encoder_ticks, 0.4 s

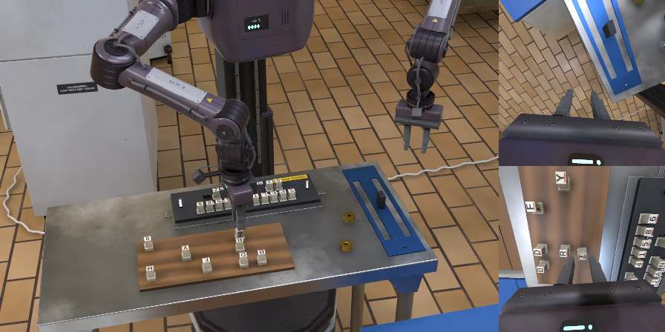R joints 82 46 -107 98 -68 -9 55, 453 -212 70, 0 0 -100, -100 6 0, 28. L joints 102 63 -123 113 -67 -4 -85, 405 296 120, 0 0 -100, -68 -73 0, 34. Torso joints 877. Base. Camera 1735 -615 1118, -79 27 -55, 35 94 -4
2983,2568,833,3168,1270,1949,2675,28,3207,2769,645,3339,1288,2003,1079,34,877,0,0,2048

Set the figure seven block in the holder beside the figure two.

2968,2564,828,3158,1287,1939,2669,28,3207,2768,645,3338,1288,2003,1079,34,877,0,0,2048
